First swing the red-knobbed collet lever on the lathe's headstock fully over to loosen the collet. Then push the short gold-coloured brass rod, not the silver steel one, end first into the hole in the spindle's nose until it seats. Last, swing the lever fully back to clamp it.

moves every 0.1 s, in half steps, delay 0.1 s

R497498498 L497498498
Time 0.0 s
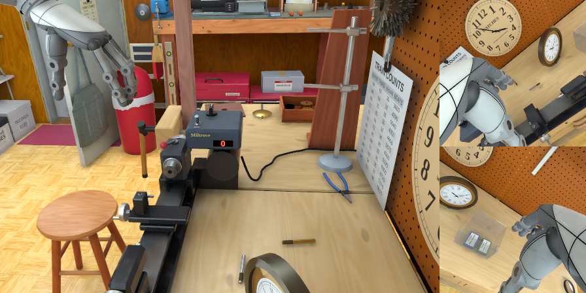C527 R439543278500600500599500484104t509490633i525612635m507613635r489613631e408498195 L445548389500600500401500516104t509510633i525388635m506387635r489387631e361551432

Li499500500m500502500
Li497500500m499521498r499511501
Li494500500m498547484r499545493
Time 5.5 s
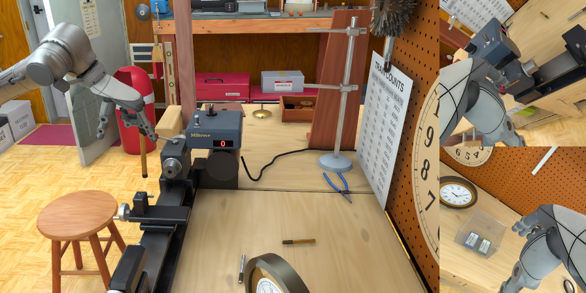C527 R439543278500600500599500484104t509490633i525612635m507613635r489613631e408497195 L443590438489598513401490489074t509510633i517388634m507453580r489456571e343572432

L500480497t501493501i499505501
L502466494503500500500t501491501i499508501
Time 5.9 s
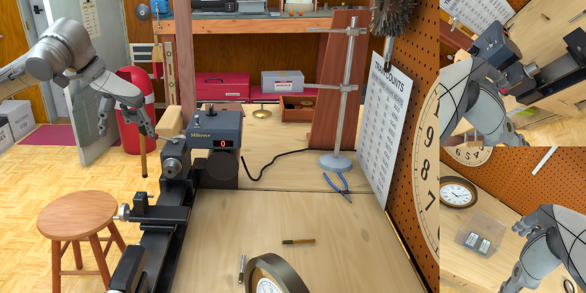C527 R439543278500600500599500484104t509490633i525612635m507613635r489613631e408497195 L444586438489598516401491489061t510501634i516396636m507453580r489456571e345569432

L537470455550520489500t501491498i500509499
L542476449557522486500t502491494i500510495
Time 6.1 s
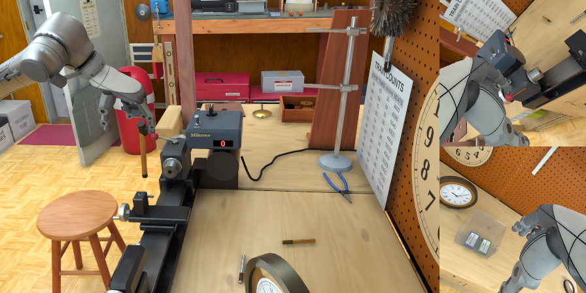C527 R439543278500600500599500484104t509490633i525612635m507613635r489613631e408497195 L448582434494595531400496494052t511495634i516402635m507453580r489456571e346566433

L545480448558522485500t502491491i500510492e522452504
L545482448558522485500t502491490i500509490
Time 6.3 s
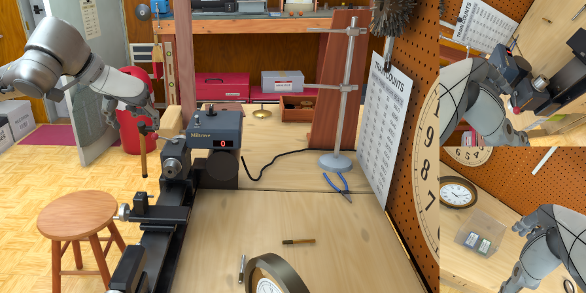C527 R439543278500600500599500484104t509490633i525612635m507613635r489613631e408497195 L453580430502586551400501502041t513488630i516410632m507453580r489456571e349561433

L545484451558522485500t502491494i500509493
L545484454557524486500t502491497i501509497
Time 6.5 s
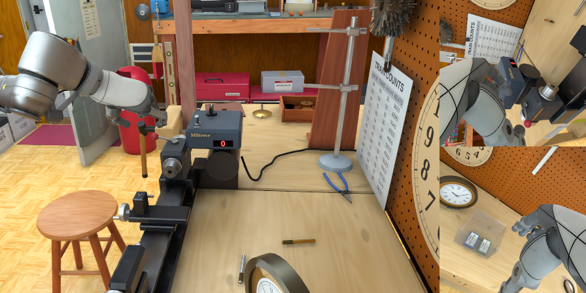C527 R439543278500600500599500484104t509490633i525612635m507613635r489613631e408498195 L458577425510572568401505510032t514482624i516416625m507453580r489456571e352555433

L548488458557524486500t501493499i501510499
L548490463557524486500i502510500
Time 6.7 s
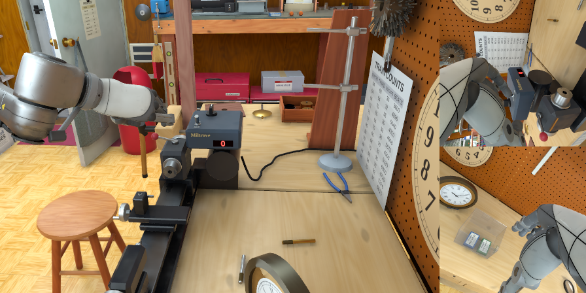C527 R439543278500600500599500484104t509490633i525612635m507613635r489613631e408498195 L464575421519556581402506520023t515477622i517422624m507453580r489456571e357548432

L547494469555528492500t501497500i501505500
L543496474552532500500t500497500i500505500e536438484
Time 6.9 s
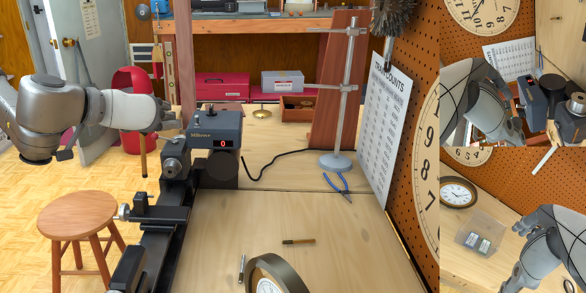C527 R439543278500600500599500484104t509490633i525612635m507613635r489613631e408497195 L470574418529537588405505529018t516474622i518428624m507453580r489456571e362538430

L540496482550536509500t501497500i500503500e525476489
L539498486549536513500t501496500
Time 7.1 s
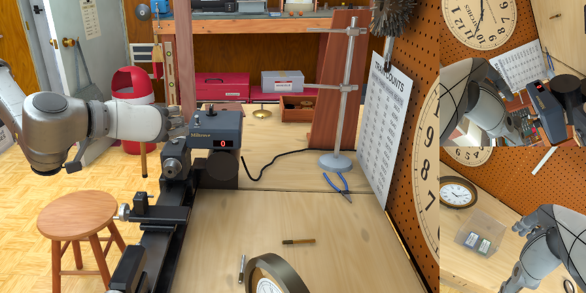C527 R439543278500600500599500484104t509490633i525612635m507613635r489613631e408497195 L475573415539520590409497541015t516472622i518430624m507453580r489456571e364535429

L541500490548538515500t501495500
L543502491548538515500t500499500
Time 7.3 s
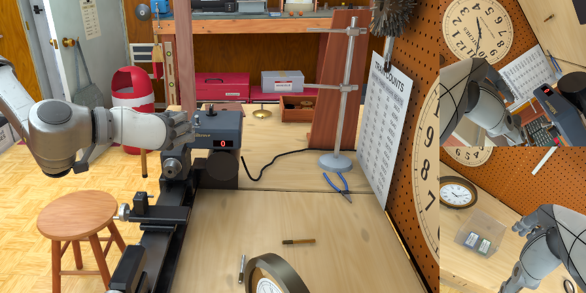C527 R439543278500600500599500484104t509490633i525612635m507613635r489613631e408497195 L480573413550506586415483551012t516470622i518431624m507453580r489456571e365535429

L542502493550538516500t500498500i500504499m500500499
L543502494550538516500i500501500m499500500
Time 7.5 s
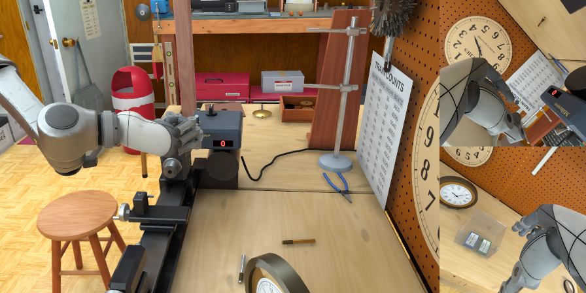C527 R439543278500600500599500484104t509490633i525612635m507613635r489613631e408497195 L485573412562495578424469558010t517469622i518432624m507453580r489456571e366536429

L544502497547536517500t500498500i500502500m500500501
L546500498547536517500i500499500m500500501
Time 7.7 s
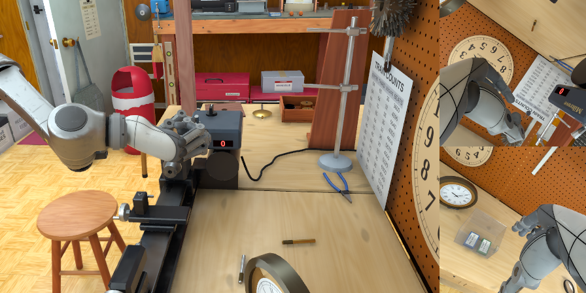C527 R439543278500600500599500484104t509490633i525612635m507613635r489613631e408497195 L491573411573485567435453560008t517467622i518433623m506453580r489456571e366537429

L546498498548538515500
L544498497548538515500
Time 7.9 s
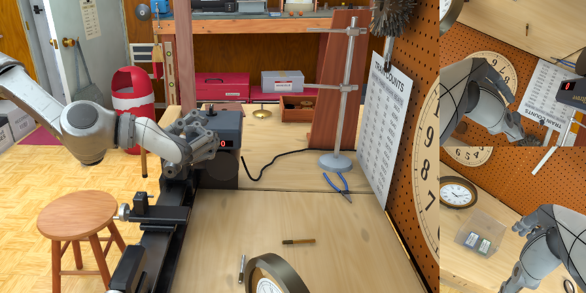C527 R439543278500600500599500484104t509490633i525612635m507613635r489613631e408497195 L496573410582479554446439558008t517467622i518433624m507453580r489456571e367538429

L544500497550538516500
L544500497550538516500
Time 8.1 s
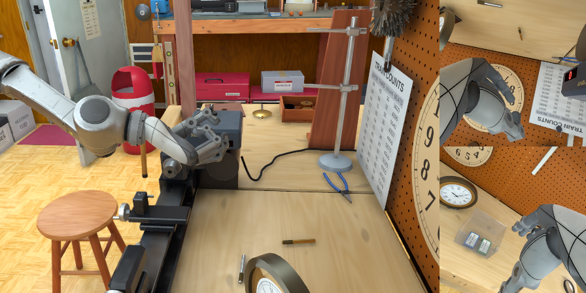C527 R439543278500600500599500484104t509490633i525612635m507613635r489613631e408497195 L501573409589476538458426552008t517467622i518432623m507453580r489456571e369540429

L541502498547538517500
L537506497547536517500
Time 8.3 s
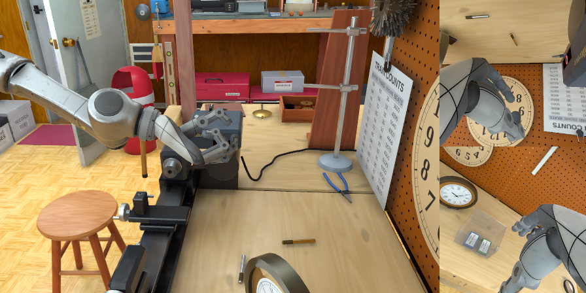C527 R439543278500600500599500484104t509490633i525612635m507613635r489613631e408497195 L507574408595476520469415543008t517467622i518432623m507453580r489456571e372540428

L534508497548536515500
L532510496550536516500
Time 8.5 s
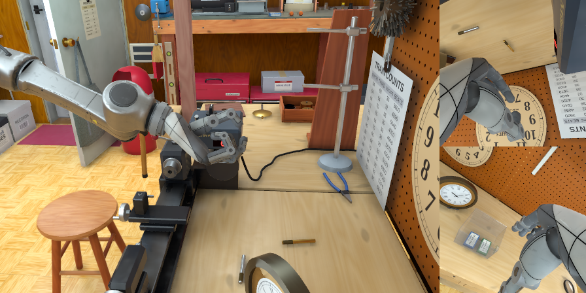C527 R439543278500600500599500484104t509490633i525612635m507613635r489613631e408497195 L511575407598480503480407530008t517467622i518432623m507453580r489456571e376538427

L532518493549534521500e555486478
L531522491550528523500e562494475
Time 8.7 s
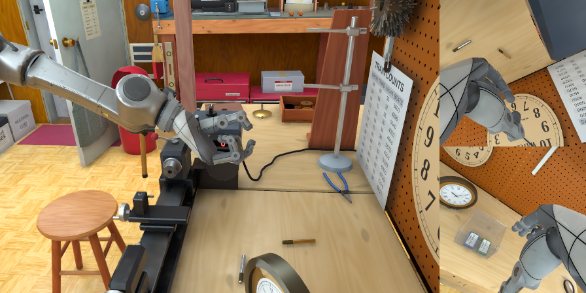C527 R439543278500600500599500484104t509490633i525612635m507613635r489613631e408497195 L515577406598486486488402515008t517467622i518432623m507453580r489456571e381536425

L530534492552524527500e564498472
L528536488553522528500e567500469
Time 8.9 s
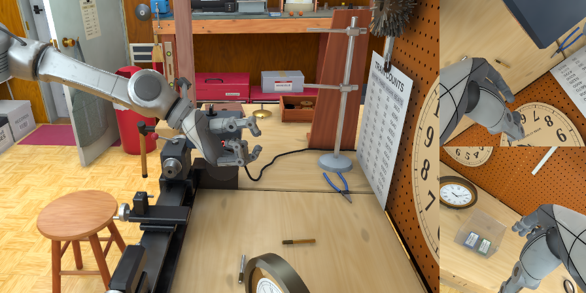C527 R439543278500600500599500484104t509490633i525612635m507613635r489613631e408497195 L518581405597498475497400497008t517467622i518432623m507453580r489456571e387535422

L523542485553522528500e566502466
L519546484553522528500
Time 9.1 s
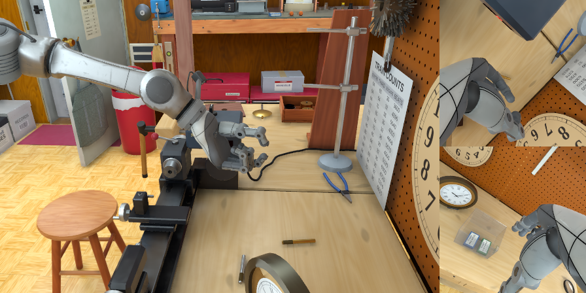C527 R439543278500600500599500484104t509490633i525612635m507613635r489613631e408497195 L521586403594514468507403477008t517467622i518432623m507453580r489456571e394535419

L516550482553522528500
L515552479553522528500
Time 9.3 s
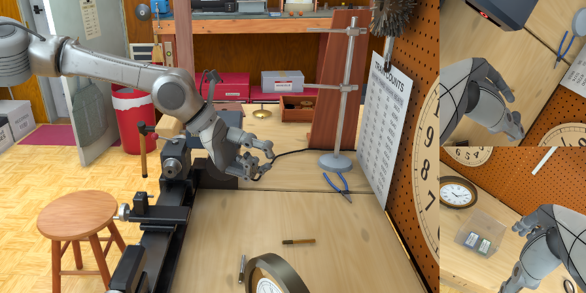C527 R439543278500600500599500484104t509490633i525612635m507613635r489613631e408497195 L523592402588530465514411457008t517467622i518432623m507453580r489456571e400535415

L516554477553522526500
L517556476553522526500
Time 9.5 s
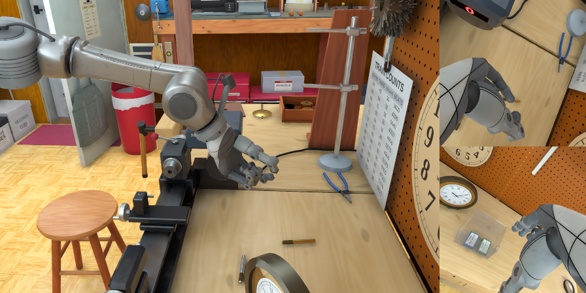C527 R439543278500600500599500484104t509490633i525612635m507613635r489613631e408497195 L525599400582546465518422440008t517467622i518432623m507453580r489456571e407535411

L517556476553522528500
L516556474553522528500
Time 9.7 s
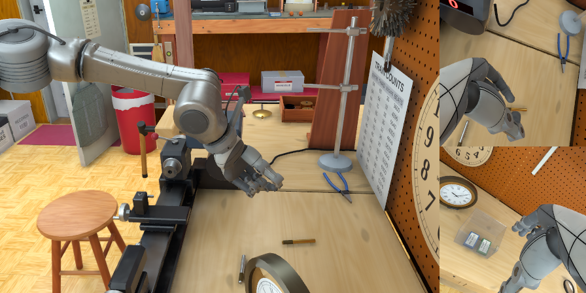C527 R439543278500600500599500484104t509490633i525612635m507613635r489613631e408497195 L526606399574560469519437424008t517467622i518432623m507453580r489456571e414536405

L515558472552522527500
L515560472552522527500
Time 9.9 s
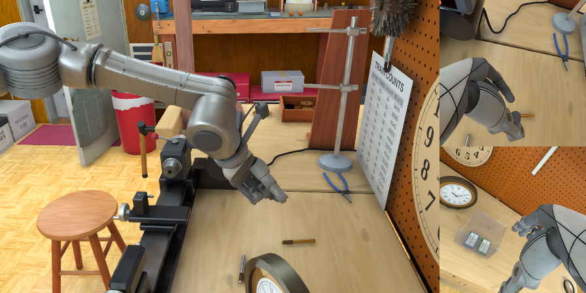C527 R439543278500600500599500484104t509490633i525612635m507613635r489613631e408497195 L528612397564573476518456412008t517467622i518432623m507453580r489456571e421538398

L515558472550520526500
L513554472545520523500
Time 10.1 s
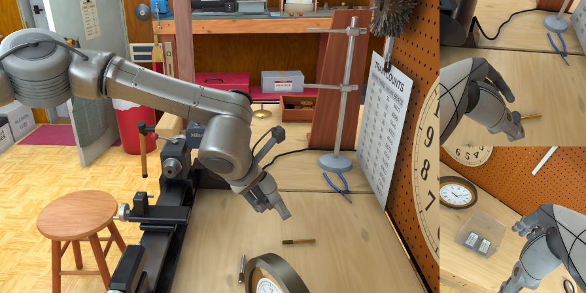C527 R439543278500600500599500484104t509490633i525612635m507613635r489613631e408497196 L530619396555582486514475404008t517467622i518432623m507453580r489456571e427540390

L508540479533516516500
L503528485522510511500
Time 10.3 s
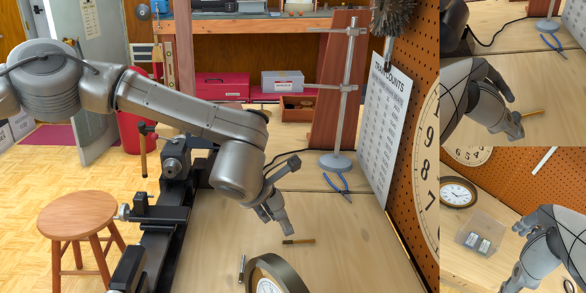C527 R439543278500600500599500484104t509490633i525612635m507613635r489613631e408497196 L531624394548588496508491401008t517467622i518432623m507453580r489456571e432543384

L499514492511504505500
hold
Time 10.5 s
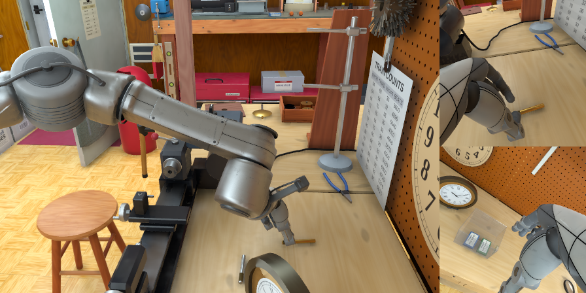C527 R439543278500600500599500484104t509490633i525612635m507613635r489613631e408497196 L532627393545589500505498400008t517467622i518432623m507453580r489456571e433544382

hold
hold
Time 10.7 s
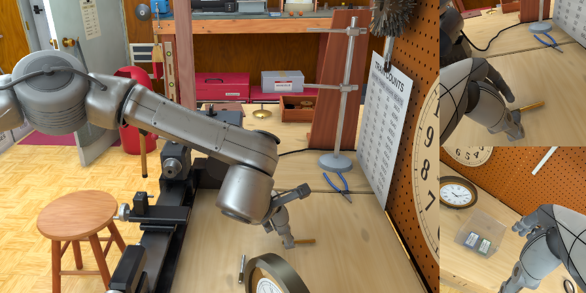C527 R439543278500600500599500484104t509490633i525612635m507613635r489613631e408497196 L531627393545590501506498400008t517467622i518432623m507453580r489456571e433544382

hold
L510504503500502500500t500499500i500501500
L523510506500504500500
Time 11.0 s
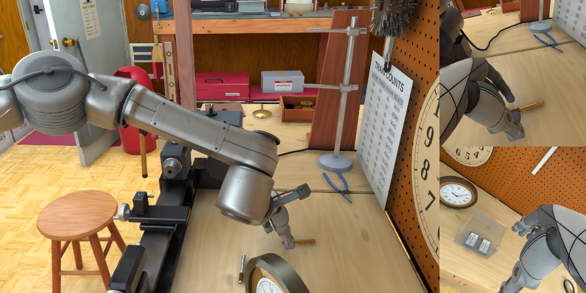C527 R439543278500600500599500484104t509490633i525612635m507613635r489613631e408497196 L532627393545590500505498400008t517467622i518432623m507453580r489456571e434545381

L521516505t501494499i501506498m500500498r500500499
L510518503t500498500i500502500m500499500r501500500
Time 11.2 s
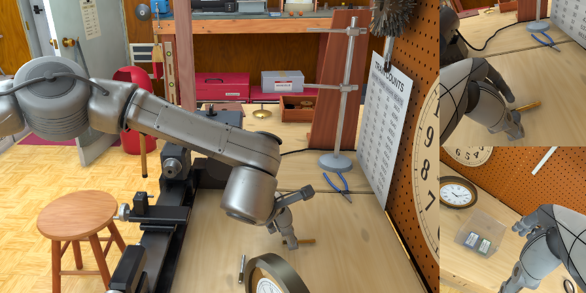C527 R439543278500600500599500484104t509490633i525612635m507613635r489613631e408497196 L535629394544590500504498400006t517466622i518433623m507453580r489456571e435548379

L502516501t500496499i500504499m500500499
L498514499t500501501i500499501m500500501r500500501
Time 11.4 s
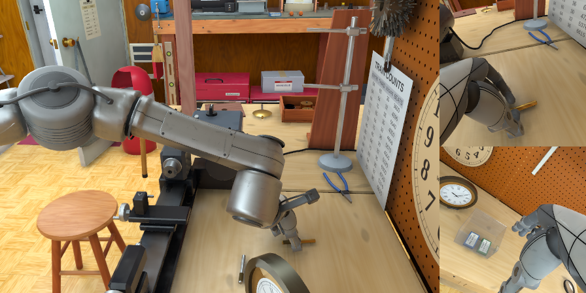C527 R439543278500600500599500484104t509490633i525612635m507613635r489613631e408497196 L536631394544590500504498400003t518463622i519436623m507453579r489456571e435550378

L497508498i500499501
hold
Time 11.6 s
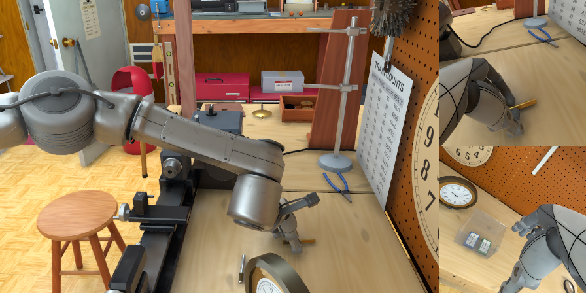C527 R439543278500600500599500484104t509490633i525612635m507613635r489613631e408497196 L536633394544590500504498400001t518462621i519436623m507453579r489456571e436551377

Li499498501
Lt500503501
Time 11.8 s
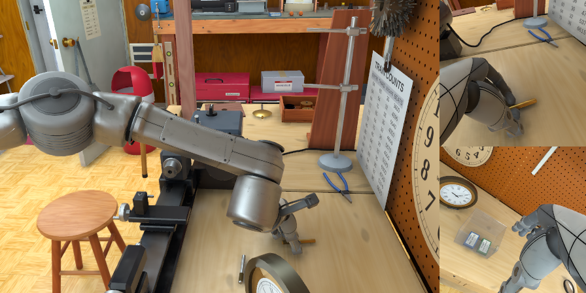C527 R439543278500600500599500484104t509490633i525612635m507613635r489613631e408497196 L536633394545590500504498400002t518462622i519436623m507453580r489456571e436551377

Lt500500501i499500501
Lt500497501i500503501
hold
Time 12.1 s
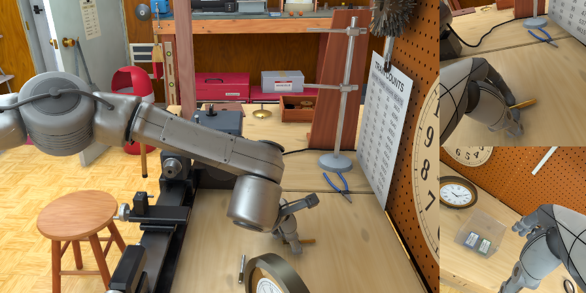C527 R439543278500600500599500484104t509490633i525612635m507613635r489613631e408497196 L536633394545590500504498400001t518462622i519437623m507453580r489456571e436551377

L498500499t501495500i501504500
Lt501495500i501504500
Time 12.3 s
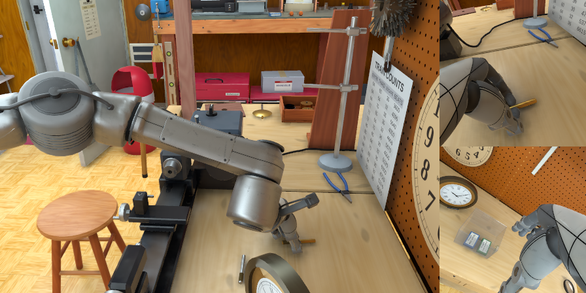C527 R439543278500600500599500484104t509490633i525612635m507613635r489613631e408497196 L536633394545590500504498400000t518459622i519439623m507453580r489456571e436551377

Lt500499500i500499500
Lt500497498i500503498m500500499r500500499
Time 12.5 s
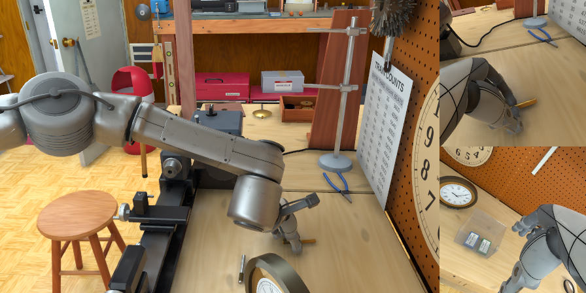C527 R439543278500600500599500484104t509490633i525612635m507613635r489613631e408497196 L536633394545590500504498400000t518458622i520439624m507453580r489456571e436551377

Lt500496498i500504498m500500497r500500497
Lt500496499
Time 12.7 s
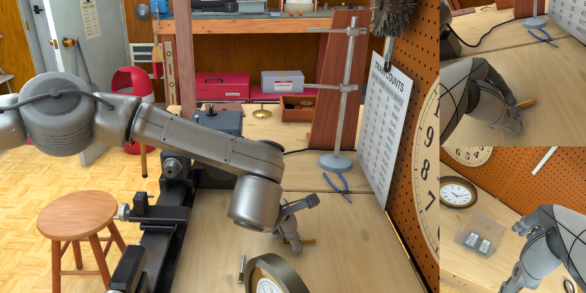C527 R439543278500600500599500484104t509490633i525612635m507613635r489613631e408497196 L536633394544590500504498400000t518458621i519440623m507453579r489456570e436551377

L496498499t500496499m500500497r500500497
Lt500496499m500500497
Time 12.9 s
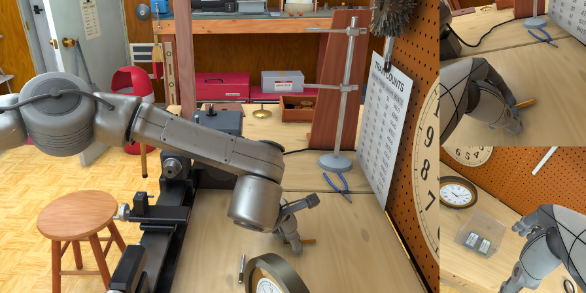C527 R439543278500600500599500484104t509490633i525612635m507613635r489613631e408497196 L536633394545590500504498400000t518458622i519440623m507453577r489456568e436551377

Lt500496499r500500498
hold
L497496498
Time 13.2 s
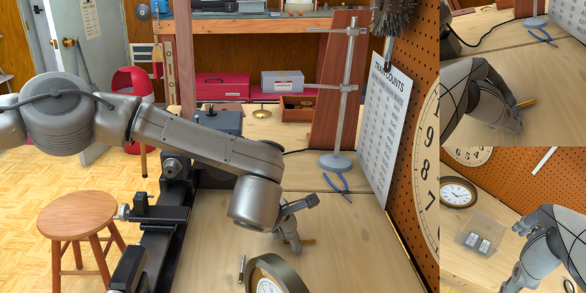C527 R439543278500600500599500484104t509490633i525612635m507613635r489613631e408497196 L536633394545590500504498400000t518458622i519440623m507453575r489456567e436551377

L497488498
L496478499t500496499
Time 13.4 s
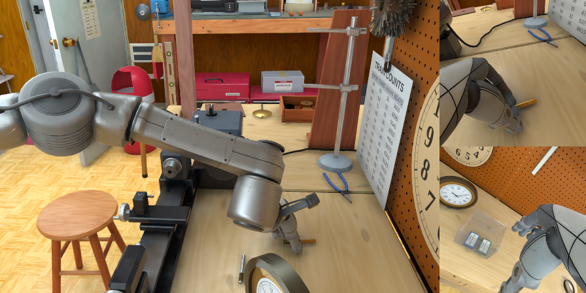C527 R439543278500600500599500484104t509490633i525612635m507613635r489613631e408497196 L536633394544590500504498400000t518458622i519440623m507453575r489456566e436551377

L496474499i501504498m500499499r500499499
L497474498t500495498m500500497r500499497
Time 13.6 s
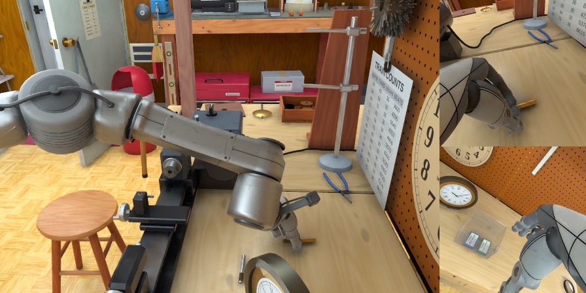C527 R439543278500600500599500484104t509490633i525612635m507613635r489613631e408497196 L536630394545590500504498400000t518458622i519440623m507453575r489456566e435549378

L497482498t500495498m500500497
Lt500495498m500500497r500499497
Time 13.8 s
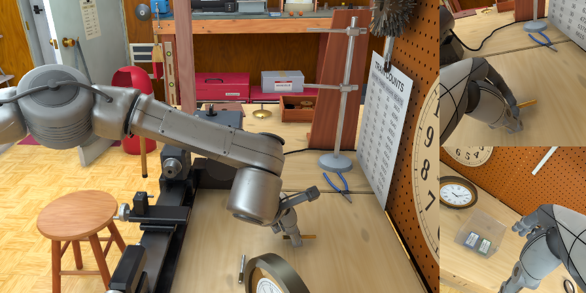C527 R439543278500600500599500484104t509490633i525612635m507613635r489613631e408497196 L536628394544590500504498400000t518458622i520440623m507453573r489455564e435548379

Lt500495498m500499498
hold
